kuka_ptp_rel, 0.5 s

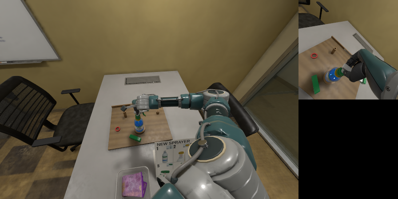R joints 39 64 -61 113 29 -65 75, 511 -262 277, 1 5 -100, 95 -30 0, 13, tips 15 31 124, 19 59 126, 3 58 125, -12 56 121, -28 54 109. Torso joints 901. Base. Head -39 47. Camera 113 -55 872, 53 -43 -73, -63 -78 0

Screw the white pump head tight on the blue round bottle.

PTP_REL {A1 -0.04, A2 -13.49, A3 5.15, A4 -5.86, A5 -4.66, A6 -31.19, A7 28.13}
GRIP(0.0)
SET_index({index_x 1.3, index_y 7.1, index_z 4.5})
SET_middle({middle_x -0.3, middle_y 2.0, middle_z 1.6})
